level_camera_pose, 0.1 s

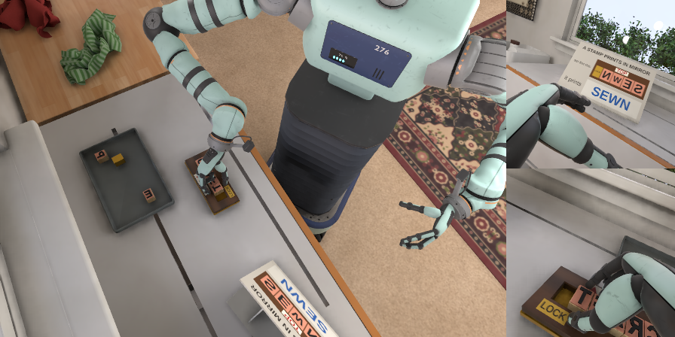R -65 857 350, 23 90 -38, -85 0 -52, 24, tips 13 14 105, 13 63 106, 6 37 59. L 398 791 236, -92 36 14, 18 9 98, 81, tips 13 10 103, 18 -89 104, 3 -89 105. Base. Camera 1673, 4 90 43, 100 -4 0
R484714337523590462415500448024t500500500i500500500m500500500 L599698309408536514518509598081t500500500i500500500m500500500 B500500500

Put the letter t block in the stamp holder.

R484714337523590462415500448025t500499500i500501500m499500503
